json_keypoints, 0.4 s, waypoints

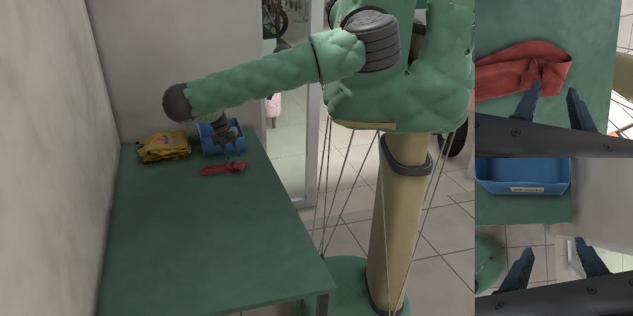R 398 -511 223, 38 -7 -92, 44 -87 24, 60. L 534 -168 75, -30 4 -95, -94 13 31, 39. Base. Camera 303 1301 923, 12 -86 -50, -99 -10 -7
{"right": {"points": [352.6, -503.1, 333.8, 380.1, -476.4, 213.2, 415.3, -546.1, 232.7]}, "left": {"points": [570.3, -172.4, 188.8, 506.0, -163.9, 83.7, 561.7, -171.7, 65.6]}, "base": [0.0, 0.0, 0.000]}

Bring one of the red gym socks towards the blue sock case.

{"right": {"points": [352.9, -503.0, 334.2, 380.4, -476.7, 213.5, 416.2, -545.9, 233.3]}, "left": {"points": [525.8, -167.7, 199.4, 483.7, -162.1, 83.4, 541.7, -170.7, 76.9]}, "base": [-0.3, 0.2, 0.000]}
